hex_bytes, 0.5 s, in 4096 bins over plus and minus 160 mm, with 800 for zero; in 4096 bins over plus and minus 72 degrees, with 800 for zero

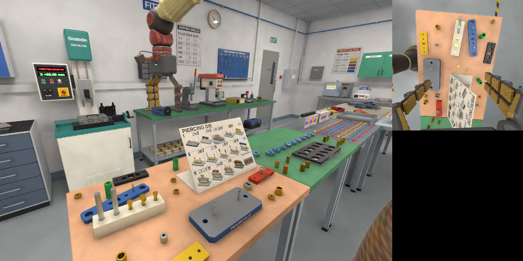R -111 115 630, 1 100 0, -70 0 71, 132. Base. Camera 496, 0 29 96, 100 -1 0

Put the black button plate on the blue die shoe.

80F9C27FF8028058E9000800800800
